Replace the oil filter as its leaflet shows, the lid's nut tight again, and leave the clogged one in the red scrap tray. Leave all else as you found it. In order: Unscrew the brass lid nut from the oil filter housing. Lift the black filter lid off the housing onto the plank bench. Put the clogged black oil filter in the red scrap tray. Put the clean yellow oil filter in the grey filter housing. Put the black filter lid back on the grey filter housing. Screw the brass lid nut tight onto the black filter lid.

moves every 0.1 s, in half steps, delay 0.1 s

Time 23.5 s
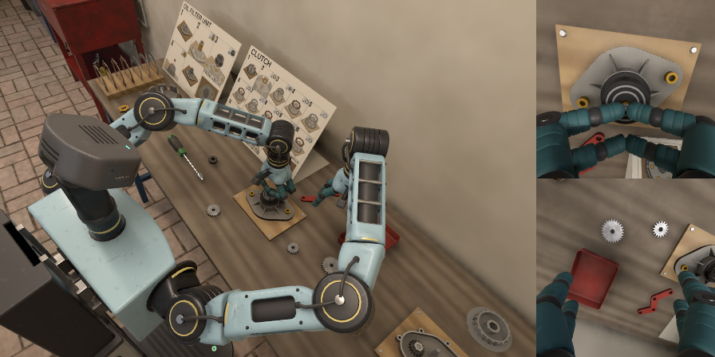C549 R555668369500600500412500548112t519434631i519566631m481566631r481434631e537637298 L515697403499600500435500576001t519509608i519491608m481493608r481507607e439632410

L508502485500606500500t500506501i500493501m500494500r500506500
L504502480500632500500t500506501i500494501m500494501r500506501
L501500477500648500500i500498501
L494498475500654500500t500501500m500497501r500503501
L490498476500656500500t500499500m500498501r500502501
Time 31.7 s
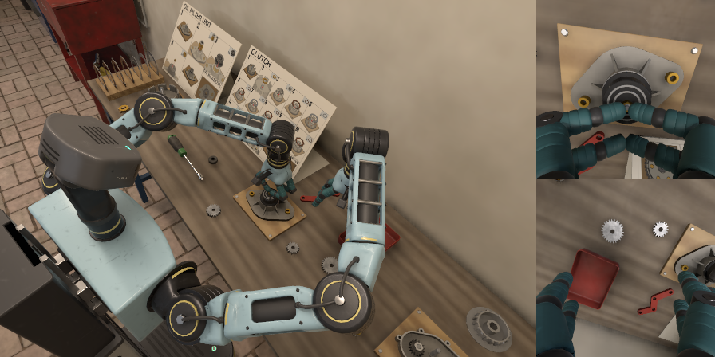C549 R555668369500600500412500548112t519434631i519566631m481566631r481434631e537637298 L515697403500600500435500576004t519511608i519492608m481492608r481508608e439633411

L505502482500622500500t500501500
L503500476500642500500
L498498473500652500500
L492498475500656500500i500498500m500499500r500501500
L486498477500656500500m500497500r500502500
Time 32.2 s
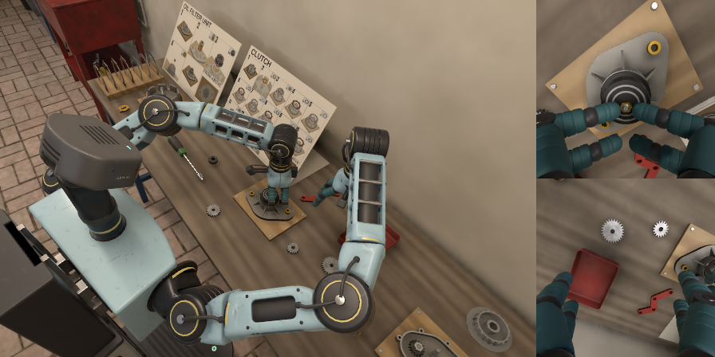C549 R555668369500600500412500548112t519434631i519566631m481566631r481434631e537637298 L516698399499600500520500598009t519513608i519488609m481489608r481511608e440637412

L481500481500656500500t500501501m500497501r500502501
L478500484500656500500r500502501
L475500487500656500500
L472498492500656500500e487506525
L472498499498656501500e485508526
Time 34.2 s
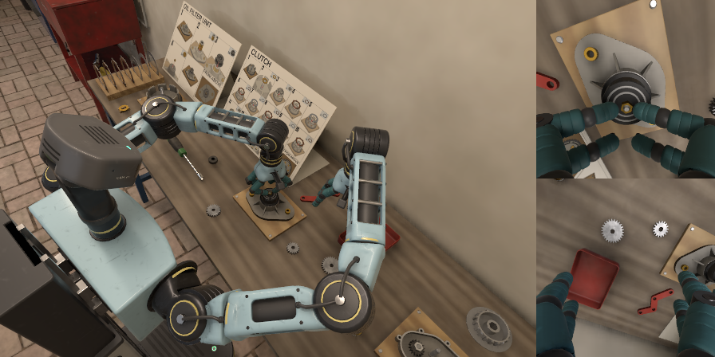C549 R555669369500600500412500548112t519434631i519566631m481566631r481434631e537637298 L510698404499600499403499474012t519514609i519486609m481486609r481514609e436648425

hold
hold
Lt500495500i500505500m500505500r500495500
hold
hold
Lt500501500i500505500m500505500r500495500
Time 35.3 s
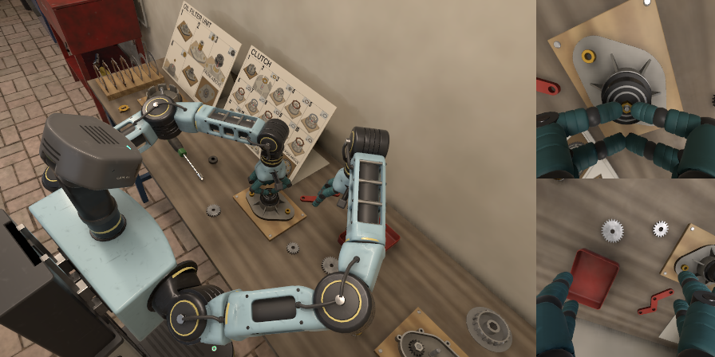C549 R555669369500600500412500548112t519434631i519566631m481566631r481434631e537637298 L510698404500600500404499472004t519511608i519490609m481493609r481507609e436648425

L482500491500400500500
L481502487499376498500t500498500i500503499
L484500482499364498500
L487500479500358500500i500504498m500503498r500497498
L491502478500358500500t500498499e501480491
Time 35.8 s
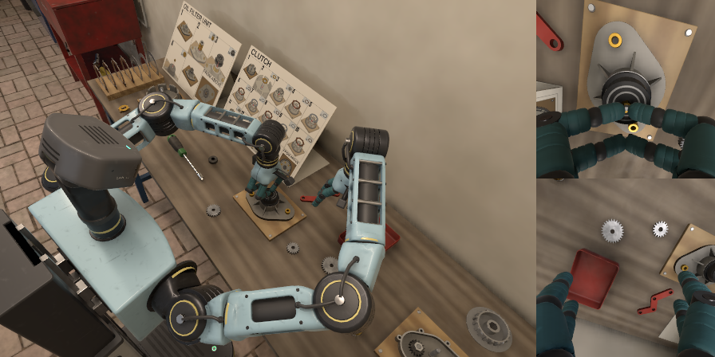C549 R555668369500600500412500548112t519434631i519566631m481566631r481434631e537637298 L507697402500600500451500413002t519509608i519492608m481494608r481506608e434645426

L496502476500356500500
L501502477500358500500t500497498i500506496m500504497r500496497
L505502477498356501500
L510502478500356500500t500496498i500507496m500506496r500495496
L515502480500356500500
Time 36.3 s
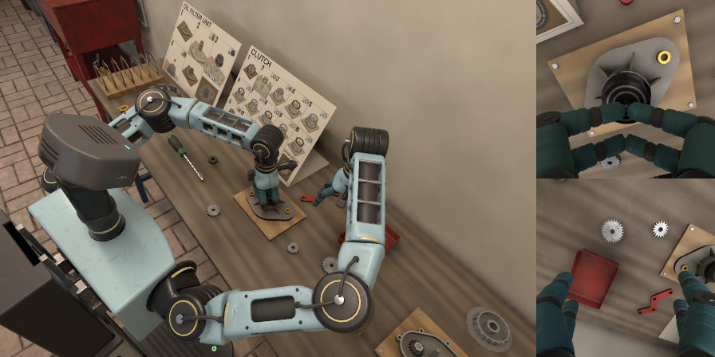C549 R555668369500600500412500548112t519434631i519566631m481566631r481434631e537637298 L507697398500600500549500413001t519509608i519492608m481494607r481506607e435641423

L518502484500358500500t500495498i500508495m500506496r500494496
L520502489499358498500e517486469
L521502493500358500500t500494497i500510494m500507495r500492495e517486467
L523502499500356500500t500494496i500511492m500508494r500492494
L522502503499356498500
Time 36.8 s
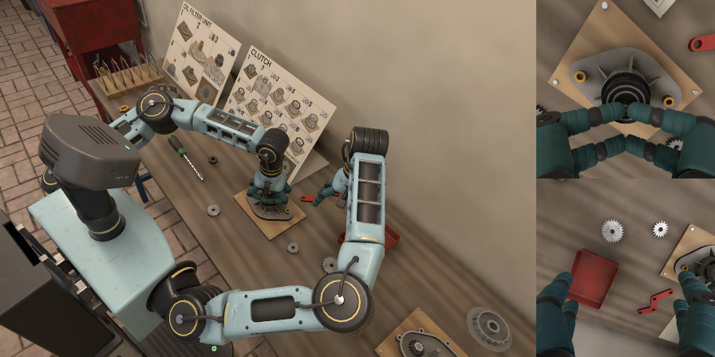C549 R555668369500600500412500548112t519434631i519566631m481566631r481434631e537637298 L511697395500600501600500497001t519509608i519491608m481494607r481505607e438638417

L521502508499356498500t500493495i500512491m500509493r500491493
L519502513499358498500
L516502516500358500500
L511502520500358500500
L507502521500356500500
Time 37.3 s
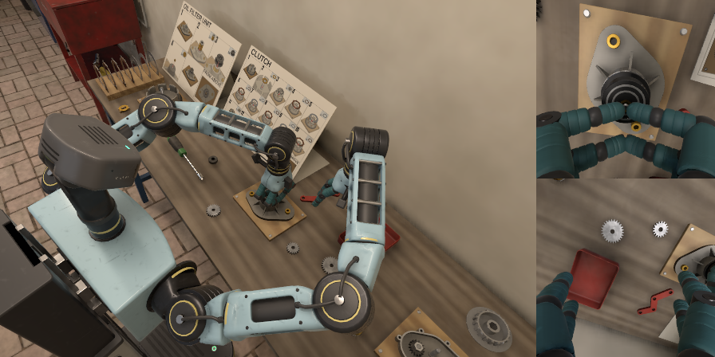C549 R555668369500600500412500548112t519434631i519566631m481566631r481434631e537637298 L515697397499600500554500584001t519508608i519492608m481495607r481505607e441637412

L501502523499356498500
L497502524501356497500
L492502521501358497500e494480494
L489502518500368500500
L490502514500408500500
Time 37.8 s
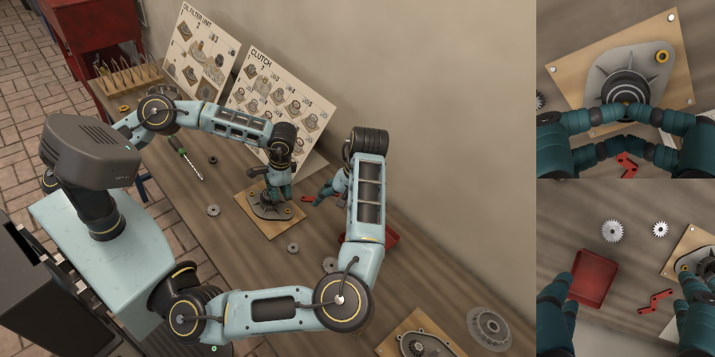C549 R555668369500600500412500548112t519434631i519566631m481566631r481434631e537637298 L515697402500600500455500590000t519509608i519492608m481495607r481505607e439634411

L494502506500450500500
hold
hold
hold
L498500501500500500500
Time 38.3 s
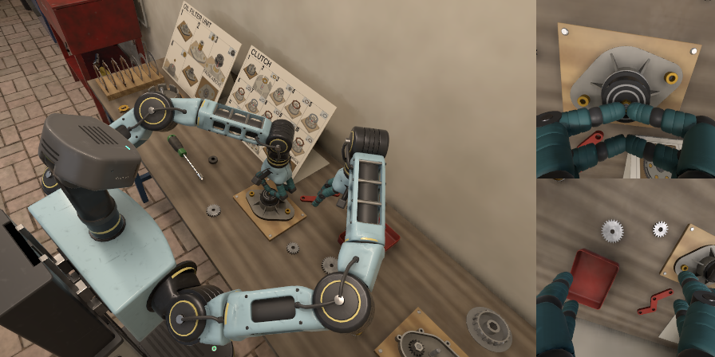C549 R555668369500600500412500548112t519434631i519566631m481566631r481434631e537637298 L515697403500600500430500571000t519509608i519492608m481495607r481505607e439633411

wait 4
L498500501500500500500
hold
hold
hold
L497500499500502500500t500495497i500508494m500506495r500494495
L499502498499508498500t500499499i500502499m500502499r500498499
L503502495499536498500t500502500i500498500m500498500r500502500
L505502490499568498500t500504500i500496500m500496500r500504500
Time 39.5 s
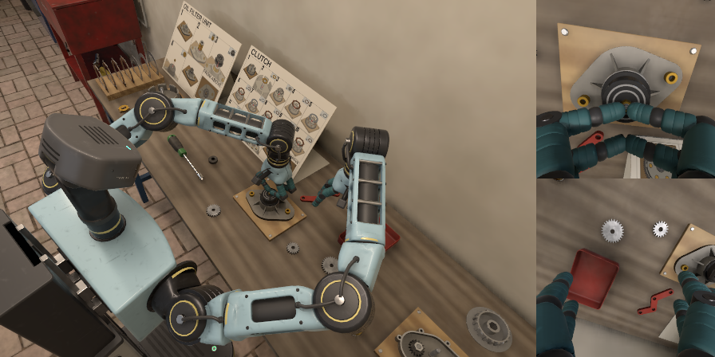C549 R555668369500600500412500548112t519434631i519566631m481566631r481434631e537637298 L515697403500600500433500575001t519509608i519492608m481494608r481506608e439633411

L506502485500606500500t500505500i500494500m500495499r500505499
L504500480500632500500m500496500r500504500
L501500477502648499500t500503500
L494500475500654500500t500501501m500497501r500503501
L490500476500656500500m500497501r500503501
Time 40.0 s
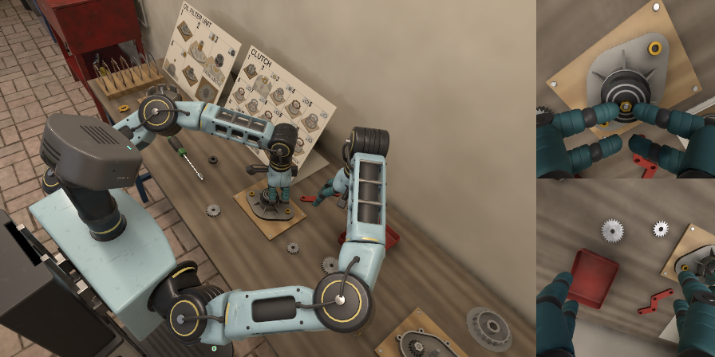C549 R555669369500600500412500548112t519434631i519566631m481566631r481434631e537637298 L516697399499600500517500598012t519514608i519486608m481489607r481511607e440636412

L484498478500656500500i500499501
L481498481499656498500m500498501r500502501
L476498485499656498500
L474498492500656500500m500499501r500501501
L473498496500656500500e487508523
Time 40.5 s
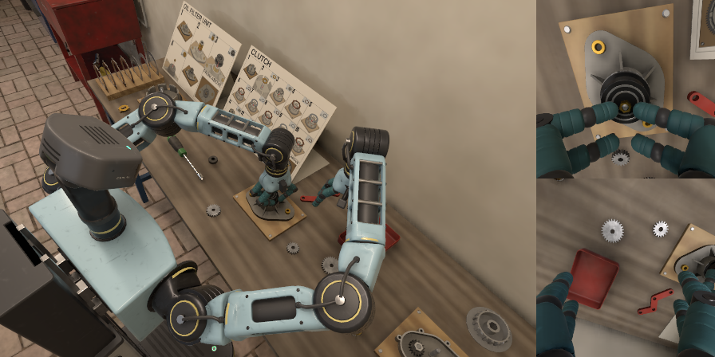C549 R555668369500600500412500548112t519434631i519566631m481566631r481434631e537637298 L512697395500600500596500527013t519514609i519485609m481486609r481514608e439638417

L473500500500656500500e487510525
L473500507500656500500e484512528
L475498512500656500500e486516528
L478498518500656500500e487518525
L483500518501656502500
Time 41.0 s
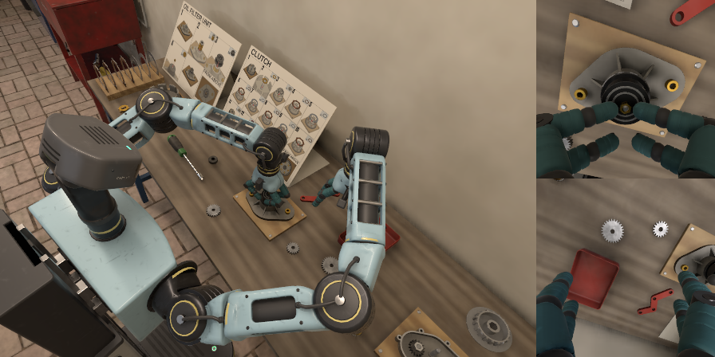C549 R555669369500600500412500548112t519434631i519566631m481566631r481434631e537637298 L508697397500600500566500425013t519514609i519485609m481486609r481514609e435641422

L488500523501656502500
L493500523500656500500
L498498526500656500500
L504498524500656500500
L509500522500656500500
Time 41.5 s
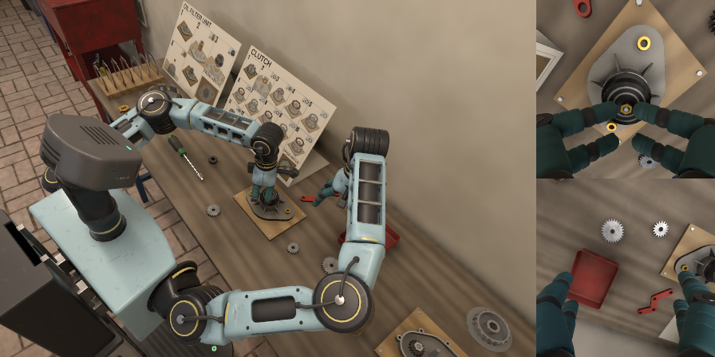C549 R555668369500600500412500548112t519434631i519566631m481566631r481434631e537637298 L507697402500600500461500408013t519514609i519485609m481486609r481514609e434645426

L514500517500656500500
L515500514500648500500
L511500507500606500500
L506500504500558500500
hold
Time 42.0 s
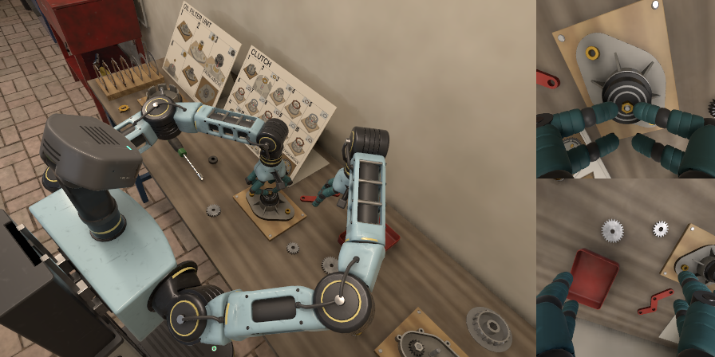C549 R555669369500600500412500548112t519434631i519566631m481566631r481434631e537637298 L510697404500600499404500473013t519514609i519485609m481486609r481514609e436649425

hold
L496498499
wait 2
Lt500495500i500505500m500505500r500495500
hold
Lt500495500i500505500m500505500r500495500
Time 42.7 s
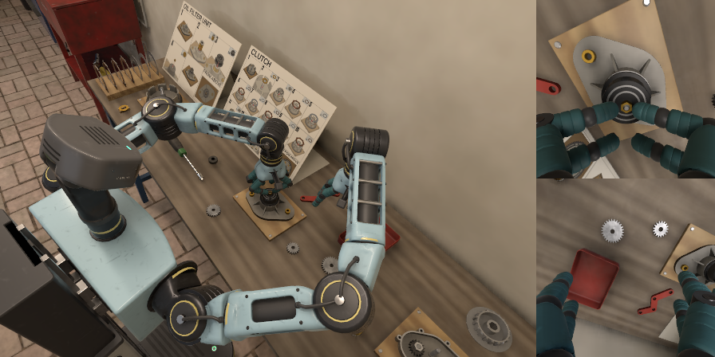C549 R555669369500600500412500548112t519434631i519566631m481566631r481434631e537637298 L510697404500600499403500475007t519511609i519488609m481489609r481511609e436649425

Lt500501500i500505500m500505500r500495500
Lt500501500i500501500m500505500r500495500
Lm500505500r500495500
L497500499502498499500t500496498i500504497m500503497r500497497
L496500499502494499500
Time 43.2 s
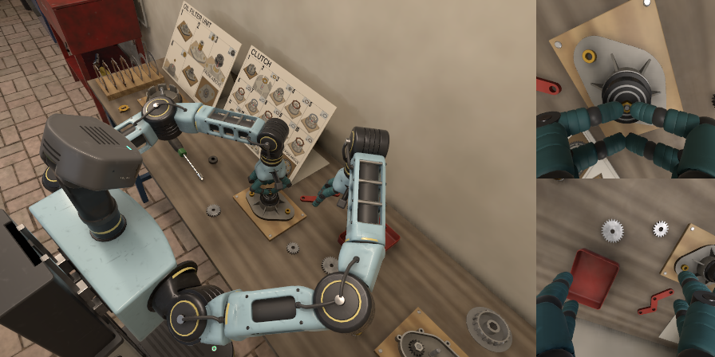C549 R555669369500600500412500548112t519434631i519566631m481566631r481434631e537637298 L510697404500600500403500475004t519511609i519490609m481493610r481506610e436649425

L493500498500478500500t500496498i500505497
L491500497500452500500e494490502
L485500494500418500500i500503499
L482500489500384500500r500498499
L482500485500360500500m500503499
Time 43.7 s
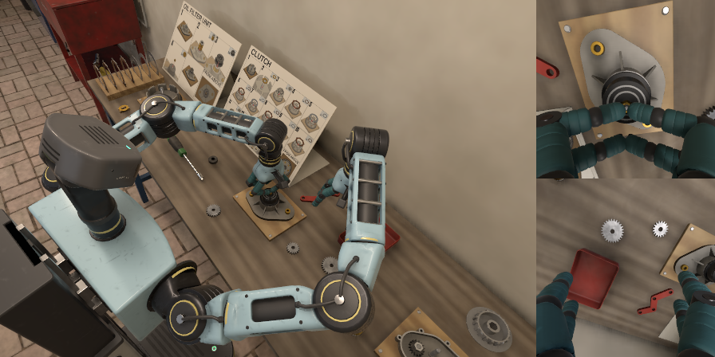C549 R555668369500600500412500548112t519434631i519566631m481566631r481434631e537637298 L508697403500600500421500439001t519509608i519492608m481494608r481506608e435647425

L483500480500348500500t500497499i500504498m500503498r500497498
L488500477500344500500
L494502475500344500500t500496498i500505497m500504497r500496497
L500502475500344500500e507478483
L505502475500344500500t500495497i500506496m500505496r500494496
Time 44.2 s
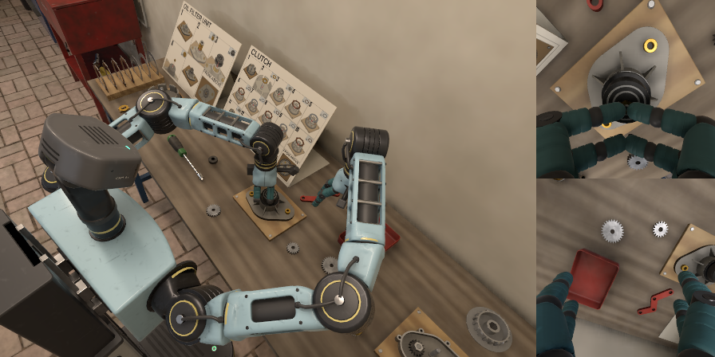C549 R555668369500600500412500548112t519434631i519566631m481566631r481434631e537637298 L506697399500600500519500402001t519509608i519492608m481494607r481506607e434643425

L510502478500344500500
L515502480500344500500i500508495m500506496r500494496
L518502486500344500500t500494496m500507495r500493495
L520502491500344500500i500509494m500508495
L522502495500344500500
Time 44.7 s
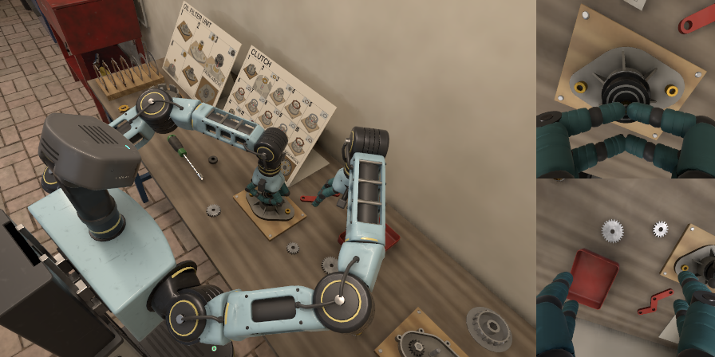C549 R555669369500600500412500548112t519434631i519566631m481566631r481434631e537637298 L510697395500600500597500474000t519509608i519492608m481494607r481505607e437639419

L523502501499344498500t500493495i500510493m500508494r500492494
L521502508499344498500
L521500512499344498500i500512492m500509493r500491493e513490470
L516502516500344500500
L513502519500344500500
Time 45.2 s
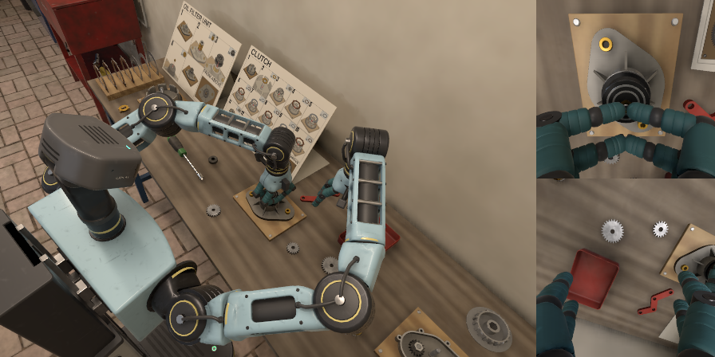C549 R555669369500600500412500548112t519434631i519566631m481566631r481434631e537637298 L515697397499600500565500576000t519509608i519492608m481495607r481505607e440637413

L507502523499344498500
L502502525501344497500
L495500525501344497500
L491502524500344500500
L489502518500370500500
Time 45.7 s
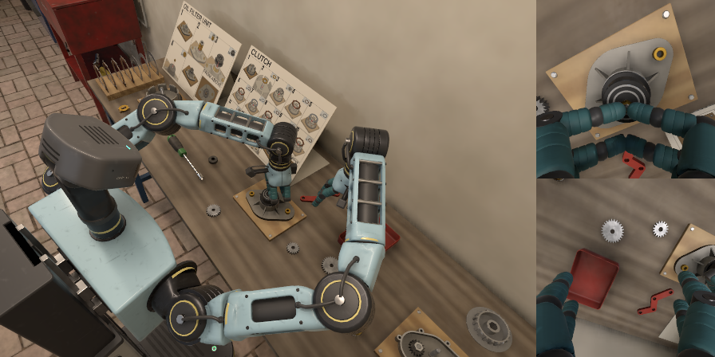C549 R555669369500600500412500548112t519434631i519566631m481566631r481434631e537637298 L515697401500600500460500592000t519509608i519492608m481495607r481505607e440634412

L491502511500418500500
hold
hold
hold
hold
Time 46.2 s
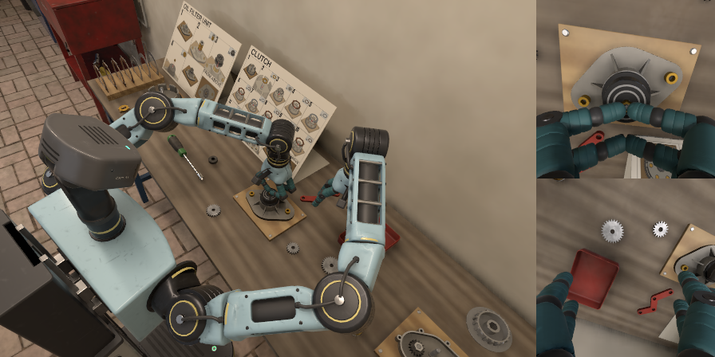C549 R555668369500600500412500548112t519434631i519566631m481566631r481434631e537637298 L515697403499600500430500571000t519509608i519492608m481495607r481505607e439633412

L498500501500500500500
hold
hold
hold
L498500501500500500500
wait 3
Lt500492494i500510492
Lt500496498i500505497m500504497r500496497
L498502501501508497500t500501500i500499500m500499500r500501500
L501502497501534497500t500503500i500497500m500498500r500502500
L504502492502568499500t500505500i500495500m500496500r500504500
L506502485500606500500t500506500i500493500m500493500r500506500
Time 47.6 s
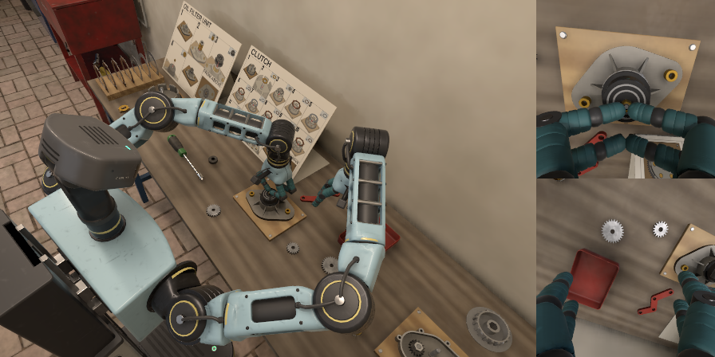C549 R555669369500600500412500548112t519434631i519566631m481566631r481434631e537637298 L515697403500600500442500581004t519511608i519491608m481492608r481508608e439634412

L504500480500632500500t500505501i500493501m500494501r500506501
L500498475500648500500t500501501i500496501m500495501r500505501
L496498474500654500500i500499501
L490500476500656500500t500499500r500502501
L484500478500656500500
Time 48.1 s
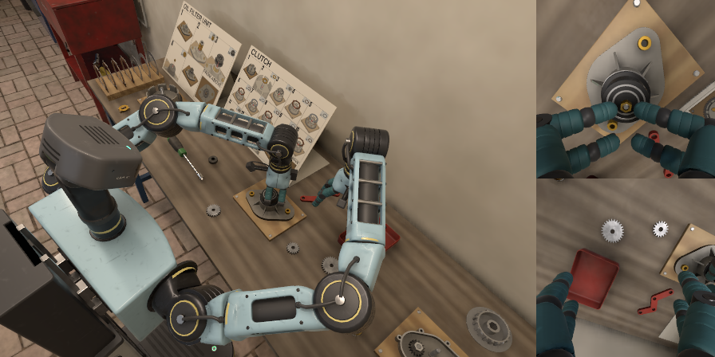C549 R555668369500600500412500548112t519434631i519566631m481566631r481434631e537637298 L516697398500600500539500592013t519515609i519485609m481486609r481514609e440637413

L479500482500656500500
L476498485500656500500
L474498492498656501500
L473498494498656501500e487508523
L473498500500656500500
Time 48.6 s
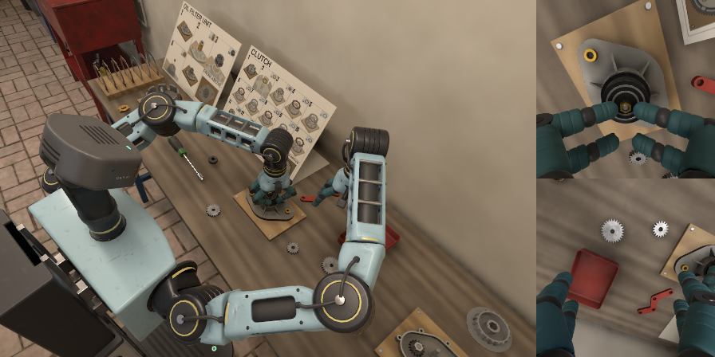C549 R555669369500600500412500548112t519434631i519566631m481566631r481434631e537637298 L511697395500600500600500505013t519514609i519485609m481486609r481514609e438639418

L475498506500656500500
L475500512500656500500
L478500518500656500500
L482500521500656500500
L488498523500656500500
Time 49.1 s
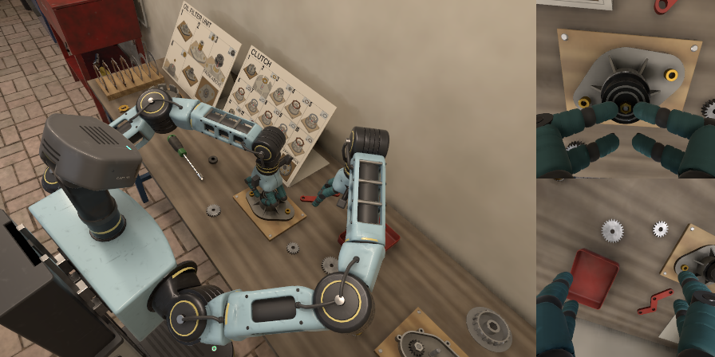C549 R555668369500600500412500548112t519434631i519566631m481566631r481434631e537637298 L507697398501600500547500412013t519514609i519485609m481486609r481514609e435642424

L493498523501656502500
L499500523500656500500
L503500522500656500500
L507500521500656500500e508516499
L513498519500656500500e512512492
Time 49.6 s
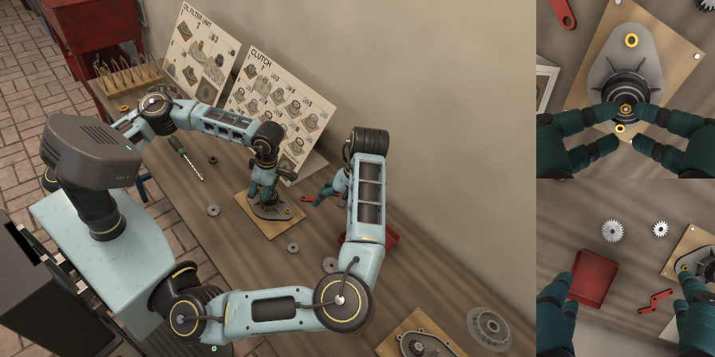C549 R555669369500600500412500548112t519434631i519566631m481566631r481434631e537637298 L507697402500600500441500419013t519514609i519485609m481486609r481514609e434647426

L515500514500648500500
L513500508500606500500
L506498504502558499500
hold
hold
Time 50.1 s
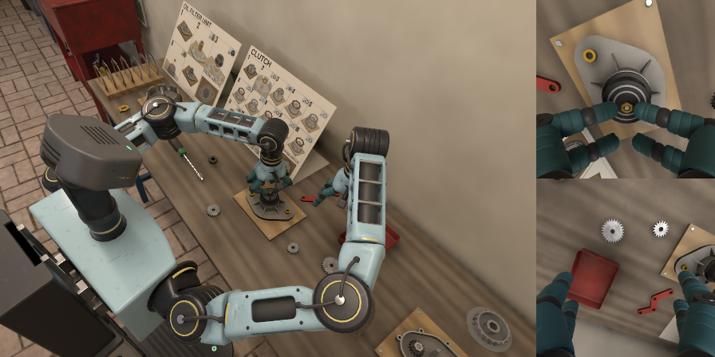C549 R555669369500600500412500548112t519434631i519566631m481566631r481434631e537637298 L510697404500600500403500475013t519514609i519485609m481486609r481514609e436648425

hold
L497500499500500500500
hold
Lt500495500i500505500m500505501r500495500
hold
Lt500495500i500505500m500505500r500495500
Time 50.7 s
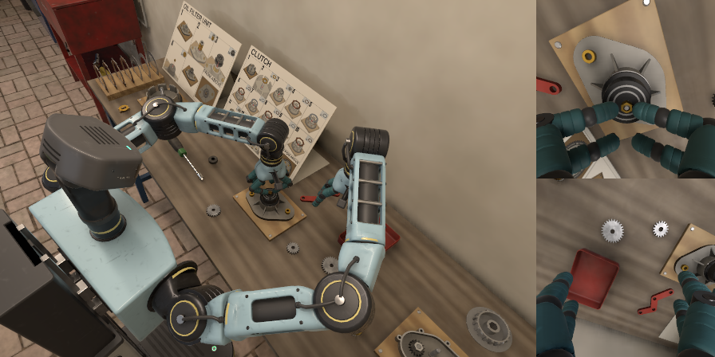C549 R555669369500600500412500548112t519434631i519566631m481566631r481434631e537637298 L510697404500600500403500476007t519511609i519488609m481489609r481512609e436648424

Lt500500499i500505500m500505500r500495500
Lt500501500i500500499m500505500r500495500
Li500500499m500505500r500495500
L496500499500498500500t500496498i500505496m500503497r500497497
L496498499500494500500
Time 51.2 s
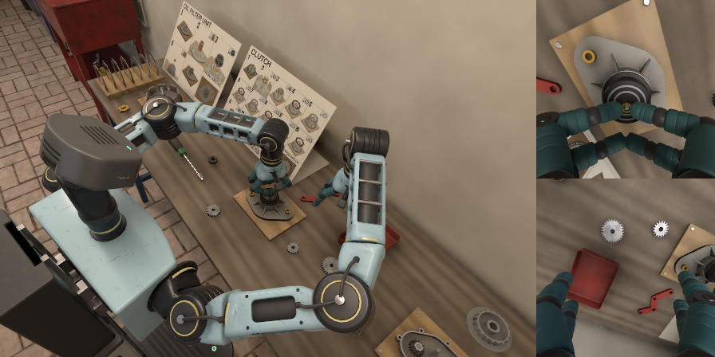C549 R555669369500600500412500548112t519434631i519566631m481566631r481434631e537637298 L510697404500600500403500475005t519511609i519490609m481494610r481507610e436648424

L494498500500478500500
L491500497500452500500i500503499
L485500494500416500500i500504499m500503498r500497498
L482500489500384500500t500497499i500504498
L482500483500360500500i500505497m500504497r500496497
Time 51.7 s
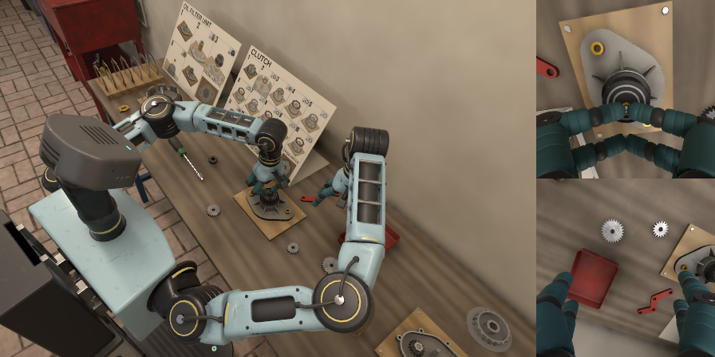C549 R555668369500600500412500548112t519434631i519566631m481566631r481434631e537637298 L508697403500600500421500439001t519509608i519492608m481494608r481506608e435647425

L482502478500350500500
L488502475500346500500t500496498i500506496m500505497r500495497
L494502475500344500500e503478489
L500502473500344500500t500495497i500508495m500506496r500494496
L506502475500344500500
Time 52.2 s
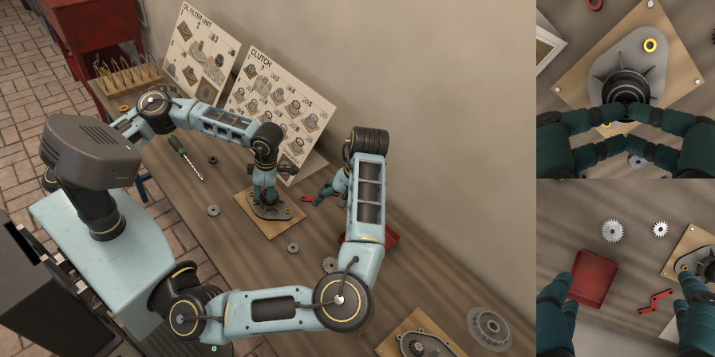C549 R555668369500600500412500548112t519434631i519566631m481566631r481434631e537637298 L506697399500600500518500402001t519509608i519492608m481494608r481506607e434643425

L512502477500344500500i500509494m500507495r500493495
L517502480500344500500t500494496i500510493m500508494r500492494
L520502485500344500500
L522502489500344500500
L523502494500344500500t500493495i500511492m500509493r500491493
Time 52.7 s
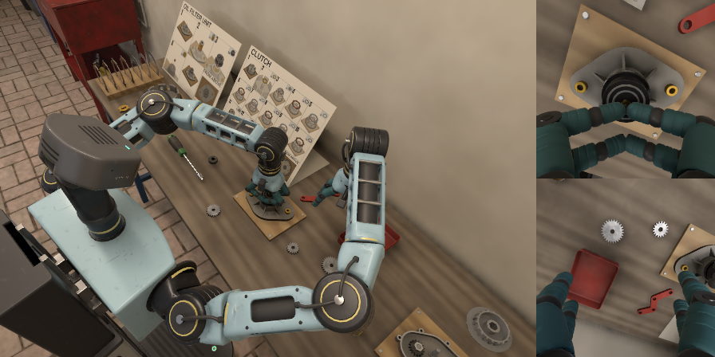C549 R555668369500600500412500548112t519434631i519566631m481566631r481434631e537637298 L510697395500600500597500474000t519509608i519492608m481495607r481506607e437640419

L523502501499344498500i500512491m500510492
L523502507499344498500
L521502512499344498500e514490472
L518502517500344500500
L513502521500344500500
